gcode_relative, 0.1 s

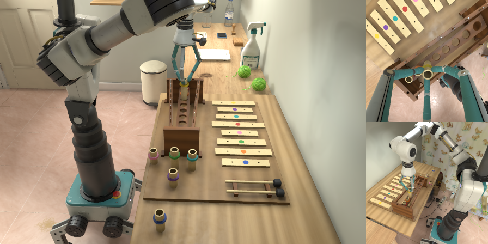R 411 46 185, 0 -1 -100, -93 -36 1, 20, tips 0 -15 199, 15 9 199, -14 8 199. Base. Camera 433 -977 699, -2 82 -57, 100 3 0

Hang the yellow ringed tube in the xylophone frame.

G91 G1 X0.0 Y0.4 Z-9.4 A0.0 B0.0 C0.0 S5.3
